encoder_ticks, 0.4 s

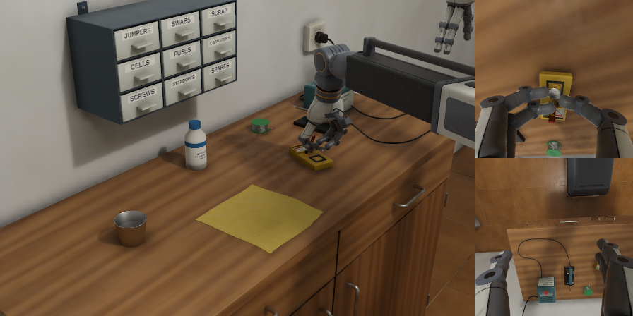R joints 29 112 138 0 -112 -118, 507 -418 297, 0 0 -100, 0 100 0, 126, tips 0 -75 146, 12 74 147, -12 74 147. L joints -25 86 249 3 -75 -85, 695 -139 52, 15 -12 -98, 34 94 -7, 8, tips 0 15 130, 12 -15 132, -12 -5 129. Torso joints 648. Camera -18 998 685, 59 -68 -45, -76 -65 0
2372,3317,138,2048,778,700,126,0,-75,146,12,74,147,-12,74,147,1768,3028,249,2082,1192,1077,8,0,15,130,12,-15,132,-12,-5,129,648

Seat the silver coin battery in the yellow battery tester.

2373,3317,138,2048,778,700,126,0,-75,146,12,74,147,-12,74,147,1767,3025,252,2081,1195,1077,0,0,12,127,12,-9,129,-12,-6,130,648
